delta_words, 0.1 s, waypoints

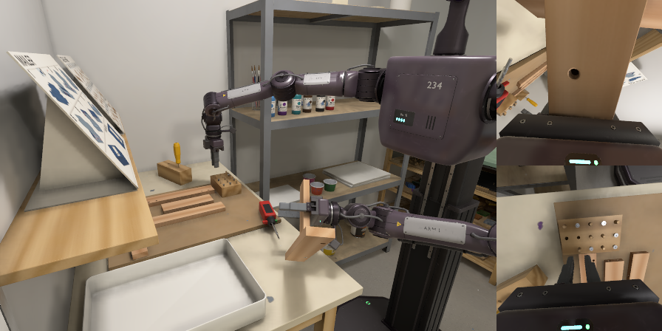R -149 440 1170, 0 100 -1, 45 -1 -89, 20. L 97 414 714, -100 -3 9, -4 -73 -68, 59. Base. Camera 574, 0 36 93, 100 1 0

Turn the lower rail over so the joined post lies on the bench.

R left 1 away 1 ccw 1 L right 2 up 2 away 9 tipaway 6 tipright 1 close 10 B500499500
